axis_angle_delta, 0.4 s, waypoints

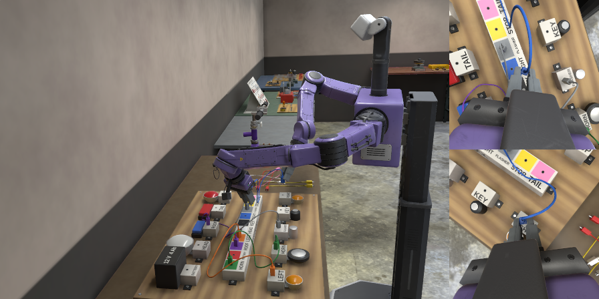R 390 172 124, 30 44 -85, 82 -57 0, 12. L 464 428 125, -18 -50 -85, -94 34 0, 14. Base. Camera 30 1781 749, 34 -89 -29, -94 -34 -4

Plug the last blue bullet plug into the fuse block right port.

right position: 0.0 0.0 0.0; gripper: 0.0
left position: 0.0 0.0 -0.8; rotation: 0.55 -0.63 0.54 0.1; gripper: 0.0
base: 0.0 0.0 0.0
